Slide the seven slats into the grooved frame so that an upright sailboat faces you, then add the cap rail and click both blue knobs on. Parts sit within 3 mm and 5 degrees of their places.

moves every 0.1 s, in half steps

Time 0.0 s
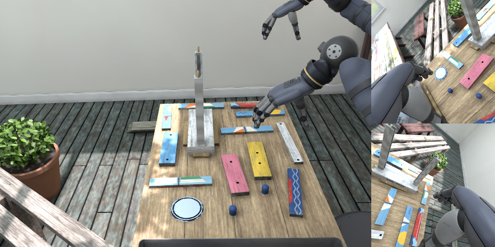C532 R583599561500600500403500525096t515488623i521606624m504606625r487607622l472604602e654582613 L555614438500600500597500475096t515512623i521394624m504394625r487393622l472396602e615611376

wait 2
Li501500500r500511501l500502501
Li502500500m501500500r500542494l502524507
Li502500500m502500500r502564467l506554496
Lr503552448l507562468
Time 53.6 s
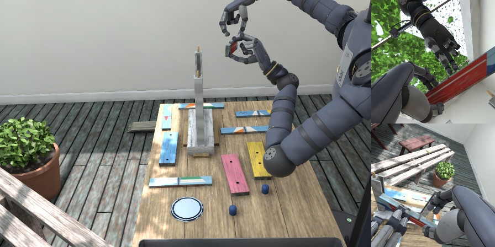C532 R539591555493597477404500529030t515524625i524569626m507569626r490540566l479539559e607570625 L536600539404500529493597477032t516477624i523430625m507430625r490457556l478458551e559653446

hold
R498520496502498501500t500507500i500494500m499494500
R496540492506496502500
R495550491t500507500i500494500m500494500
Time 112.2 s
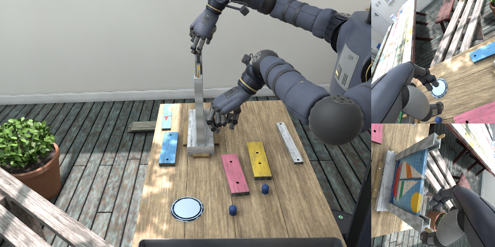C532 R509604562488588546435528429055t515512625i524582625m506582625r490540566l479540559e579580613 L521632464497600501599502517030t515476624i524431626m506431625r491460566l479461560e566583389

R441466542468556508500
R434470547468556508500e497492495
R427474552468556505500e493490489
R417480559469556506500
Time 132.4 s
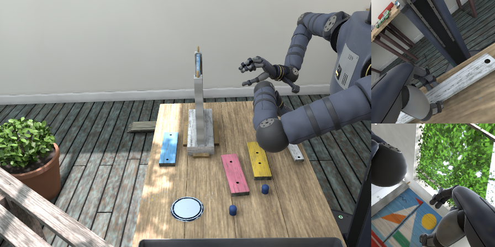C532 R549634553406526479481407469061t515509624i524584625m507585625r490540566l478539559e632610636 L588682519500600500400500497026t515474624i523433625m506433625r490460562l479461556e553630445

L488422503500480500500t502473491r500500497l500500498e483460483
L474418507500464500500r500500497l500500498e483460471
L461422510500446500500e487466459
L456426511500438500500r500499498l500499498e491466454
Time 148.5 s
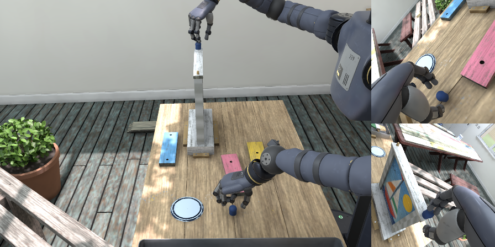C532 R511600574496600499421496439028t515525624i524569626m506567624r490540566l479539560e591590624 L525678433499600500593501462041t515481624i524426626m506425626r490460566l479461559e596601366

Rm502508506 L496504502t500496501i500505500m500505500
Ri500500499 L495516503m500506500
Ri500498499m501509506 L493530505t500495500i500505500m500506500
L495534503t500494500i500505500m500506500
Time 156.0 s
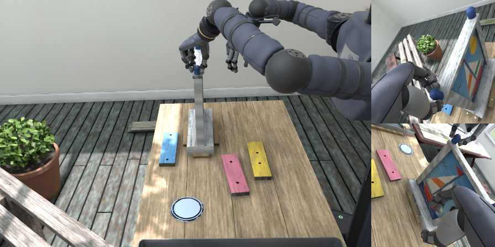C532 R546625558500600500421500439047t515516624i524578626m506578625r490540566l479539560e613596634 L504605511500600500575500434023t516473625i525434626m506436625r490457557l478459552e551572421

Lr500501504l501502506
Li499499500l500500503
Lr500502503l500500503
L500502500r500502504l500500502
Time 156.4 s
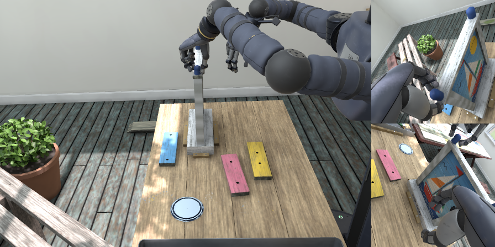C532 R546625558500600500421500439047t515516624i524578626m506578625r490540566l479539560e613596634 L504605511500600500575500434028t515475624i524431626m506432625r490459561l478460557e551572421

hold
Lr500500502
Ll501500501
L503494500r500499501
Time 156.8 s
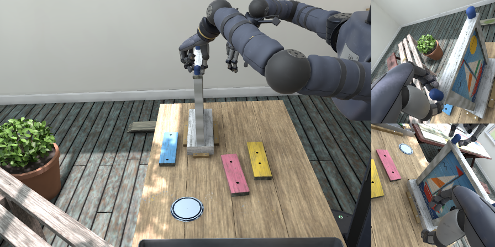C532 R546625558500600500421500439047t515516624i524578626m506578625r490540566l479539560e613596634 L503605511500600500575500434028t515475624i524431626m506432625r490460565l479460559e550572421

L503486500
L505474497l500501501
L509470492
L517476485
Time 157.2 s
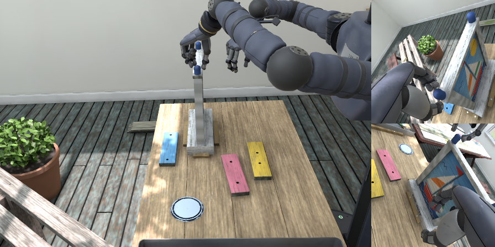C532 R546625558500600500421500439047t515516624i524578626m506578625r490540566l479539560e613596634 L505600510500600500575500434028t515475624i524431626m506432625r490460566l479461560e551570421

L521486481
L517500485501502498500
L508510493
L501518498
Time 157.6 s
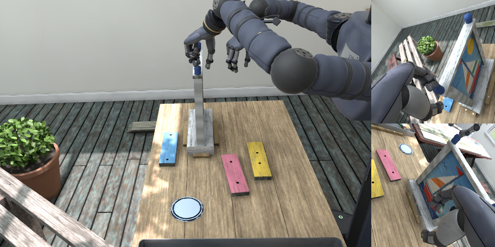C532 R546625558500600500421500439047t515516624i524578626m506578625r490540566l479539560e613596634 L508599508500600501574501433029t515475624i524431626m506432625r490460566l479461560e552570417

L500526500i500501500
L500532500i500501500
L501538498497500497500m501499501
L501538498i500501500
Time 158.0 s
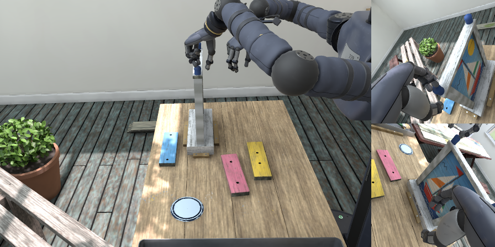C532 R546625558500600500421500439047t515516624i524578626m506578625r490540566l479539560e613596634 L508600508497600503574504433028t515475624i524431625m506433624r490460566l479461560e552571417

hold
Lm501498502
Lm501498503
L501534498t500504500i499496501m502492503
L500522497t500508500i499491501m502486503
L501506498i499490500m502485503e501488508
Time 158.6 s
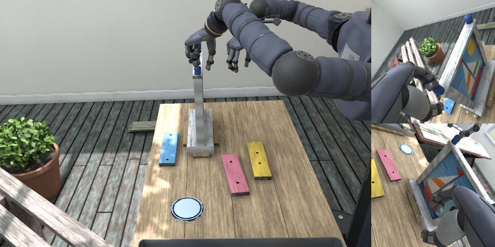C532 R546625558500600500421500439047t515516624i524578626m506578625r490540566l479539560e613596634 L508600508498600502574503433034t515478625i524429625m506431624r490460566l479461560e552571416

L507480495i498491500m502485503
L520458491i500498500m501486503
L553468473i500501500m499498500
L583496451m499505499
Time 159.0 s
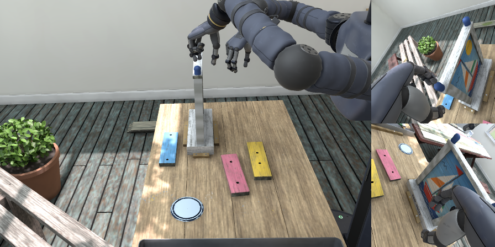C532 R545625558500600500421500439047t515516624i524578626m506578625r490540566l479539560e613596634 L511595506500600500574500433049t515483624i523421626m508416627r490460566l479461560e555567414

L594514440m499507499
L588516442m499505499e538500430
L568514457
L550510473
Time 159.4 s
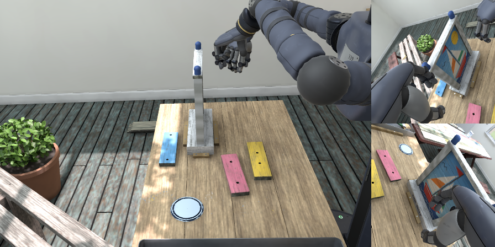C532 R546625557500600500421500439047t515516624i524578626m506578625r490540566l479539560e613596634 L529597494500600500574501433046t515483624i523422625m506423626r490460566l479461560e562568399

L526506487
L508502496
hold
hold
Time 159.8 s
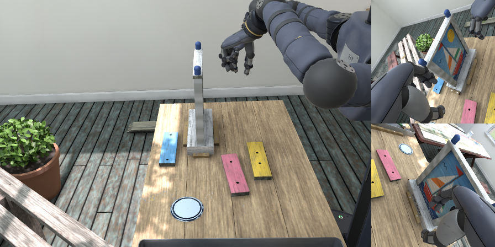C532 R546625558500600500421500439047t515516624i524578626m506578625r490540566l479539560e613596634 L534598492500600500574500433045t515483624i523422625m506423626r490460566l479461560e563568397

hold
hold
hold
hold
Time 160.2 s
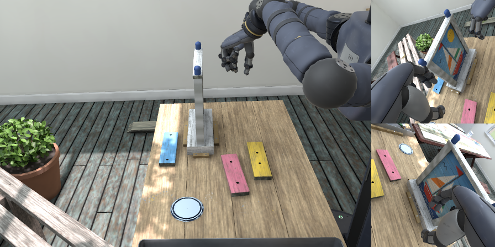C532 R546625558500600500421500439047t515516624i524578626m506578625r490540566l479539560e613596634 L534598492500600500574500433045t515483624i523422625m506423626r490460566l479461560e563568397

hold
hold
hold
hold
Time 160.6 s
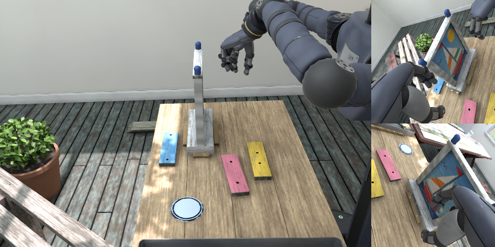C532 R546625558500600500421500439047t515516624i524578626m506578625r490540566l479539560e613596634 L534598492500600500574500433045t515483624i523422625m506423626r490460566l479461560e563568397

done
